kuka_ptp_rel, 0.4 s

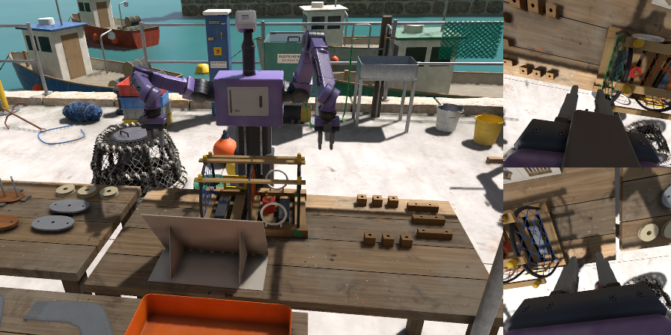R joints 139 62 47 100 76 108 -5, 488 -351 348, 0 0 -100, 0 -100 0, 34. L joints 160 9 -10 100 12 -69 10, 489 350 348, 0 1 -100, -1 -100 -1, 34. Torso joints 831. Base. Camera 1997 212 1033, -88 -10 -46, -10 100 -2

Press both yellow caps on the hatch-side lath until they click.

R: PTP_REL {A1 -0.72, A2 -0.62, A3 0.10, A4 -0.97, A5 0.39, A6 -0.37, A7 -0.28}
L: PTP_REL {A1 -0.87, A2 -0.03, A3 0.24, A4 -0.91, A5 0.19, A6 -0.33, A7 0.21}
SET_base({forward -55.9, left 0.2, turn_left -0.44})
